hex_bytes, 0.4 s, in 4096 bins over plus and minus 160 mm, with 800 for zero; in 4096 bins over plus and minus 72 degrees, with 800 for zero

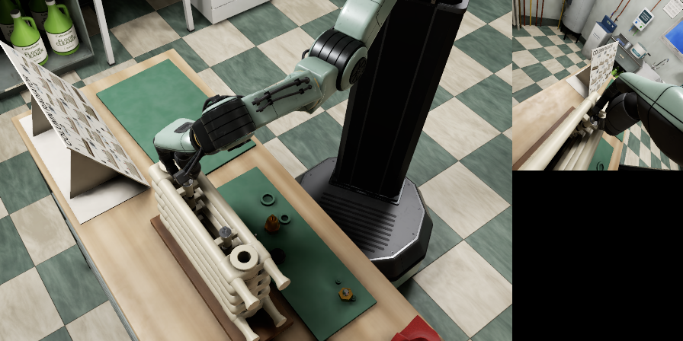R -147 860 647, 0 100 0, -73 0 69, 0, tips 1 46 145, 24 66 149, 8 52 90, -14 49 80. Base. Camera 1126, 0 79 61, 100 0 0

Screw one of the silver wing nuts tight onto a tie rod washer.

7E17E97E27F77FB690B498837317EA7C18E47E2800800800800800800800800800
